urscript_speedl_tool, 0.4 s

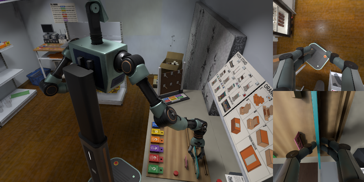R 363 1021 740, -4 95 -30, 99 0 -14, 10, tips 0 -14 146, 12 14 146, -12 13 147. L -458 907 1156, -32 93 -18, 10 22 97, 39, tips 0 29 146, 12 -28 146, -12 -28 147. Base. Camera 1878, -2 55 84, 100 3 0

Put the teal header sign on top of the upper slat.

speedl(in_tool([0.000, 0.000, 0.000, 0.00, 0.00, 0.00]), a=5) # right
rq_move(255) # right
set_thumb([0.000, 0.011, -0.003]) # right
set_index([0.000, -0.012, 0.000]) # right
set_middle([0.000, -0.007, 0.000]) # right
speedl(in_tool([0.000, 0.000, 0.000, 0.00, 0.00, 0.00]), a=5) # left
rq_move(175) # left
set_thumb([0.000, 0.000, 0.000]) # left
set_index([0.000, 0.000, 0.000]) # left
set_middle([0.000, 0.000, 0.000]) # left
set_base([0.000, 0.000, 0.000])
